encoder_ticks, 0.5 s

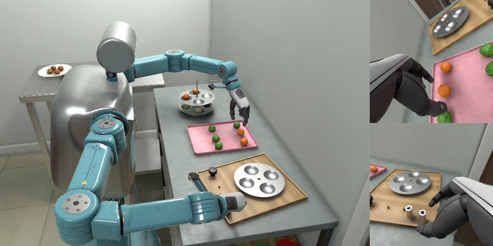R joints 103 106 -96 112 125 -45 2, 430 -407 80, 0 62 -79, 100 0 0, 26, tips 15 18 124, 15 75 126, 6 43 75. L joints 102 26 -85 78 94 -58 -10, 617 50 73, -1 1 -100, -49 87 1, 32, tips 15 -14 125, 15 -78 125, 6 -43 74. Torso joints 197. Base. Camera 211 -1045 793, 13 83 -54, 99 -16 -2
3225,3255,959,3320,3469,1533,2071,26,15,18,124,15,75,126,6,43,75,3207,2348,1085,2940,3116,1385,1932,32,15,-14,125,15,-78,125,6,-43,74,197,0,0,2048

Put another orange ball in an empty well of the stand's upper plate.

3225,3255,959,3320,3470,1533,2070,26,15,18,124,15,75,126,6,43,74,3204,2333,1085,2922,3111,1390,1933,32,15,-14,125,15,-79,125,6,-43,74,197,0,0,2048
